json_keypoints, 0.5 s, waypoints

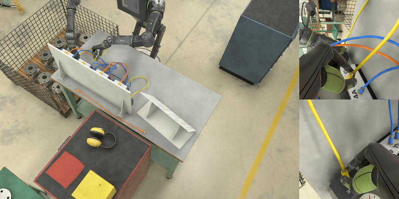R 649 -224 859, 66 -29 -70, -15 86 -49, 2, tips 17 35 124, 16 58 125, 7 45 63, -10 43 56, -22 42 51. L 542 -41 921, 67 5 -74, 2 100 9, 3, tips 13 -32 125, 16 -56 126, 7 -45 63, -10 -43 56, -22 -42 51. Base. Camera 1388 955 2550, -42 -24 -88, -54 84 3
{"right": {"points": [569.8, -189.7, 942.7, 650.2, -233.6, 864.4, 647.0, -214.9, 853.7], "thumb": [16.8, 34.6, 123.6], "index": [15.8, 57.6, 125.4], "middle": [6.7, 45.2, 62.5], "ring": [-10.2, 43.2, 56.1], "little": [-22.0, 41.8, 50.8]}, "left": {"points": [461.5, -47.5, 1010.0, 541.9, -29.6, 921.9, 541.5, -52.6, 919.9], "thumb": [12.8, -32.4, 124.8], "index": [15.9, -55.9, 126.3], "middle": [6.6, -45.1, 62.6], "ring": [-10.5, -43.3, 55.7], "little": [-21.7, -41.7, 51.0]}, "base": [0.0, 0.0, 0.000]}

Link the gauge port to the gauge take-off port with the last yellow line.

{"right": {"points": [587.2, -190.1, 942.9, 668.5, -232.7, 865.0, 665.6, -215.5, 855.2], "thumb": [18.4, 62.3, 111.2], "index": [21.8, 29.1, 111.8], "middle": [6.7, 45.2, 63.4], "ring": [-10.7, 42.7, 55.6], "little": [-21.6, 41.8, 50.8]}, "left": {"points": [460.9, -47.2, 1010.4, 541.2, -30.8, 922.1, 540.8, -50.8, 920.4], "thumb": [15.6, -45.8, 121.1], "index": [17.8, -43.9, 122.3], "middle": [6.6, -45.2, 62.6], "ring": [-10.7, -43.7, 55.4], "little": [-21.3, -41.6, 51.0]}, "base": [-0.2, 0.0, 0.000]}
